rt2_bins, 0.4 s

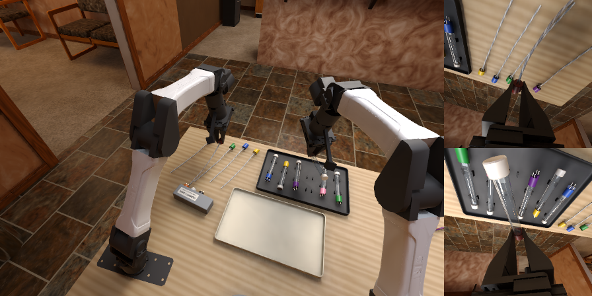R 477 -141 919, 32 7 -95, -34 94 -4, 17. L 483 173 899, 18 -14 -97, 5 99 -14, 18. Camera -81 20 1448, 68 18 -71, 25 -97 0

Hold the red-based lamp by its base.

0 113 132 141 140 118 171 213 110 131 161 125 118 129 211
